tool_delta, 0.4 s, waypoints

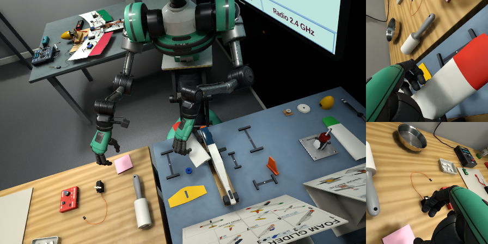R -400 726 398, 2 100 0, -48 1 -87, 44, tips 15 17 124, 24 77 125, 6 77 125, -10 40 66, -21 39 59. L -65 725 423, 36 90 -25, 81 -16 57, 56, tips 15 -12 126, 23 -83 105, 4 -84 111, -13 -79 106, -31 -68 91. Base. Camera 861, -11 79 60, 99 14 0

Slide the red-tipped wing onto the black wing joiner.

R500500500500500500501t500500500r500500500l500500501 L530421481498501495485t501493500i500504499m500500501r500500500l500499500 B500500500
